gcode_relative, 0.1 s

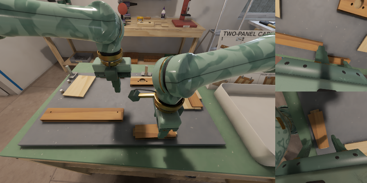R 345 -74 87, 1 0 -100, 100 4 1, 66. L 463 77 140, 0 0 -100, 0 -100 0, 0. Base. Head 0 47. Camera 188 0 416, 69 0 -73, 0 -100 0

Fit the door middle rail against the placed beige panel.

T1 G91 G1 X-1.2 Y-0.4 Z-10.3
T2 G91 G1 X0.0 Y0.0 Z0.0 A0.0 B0.0 C0.0 S0.5
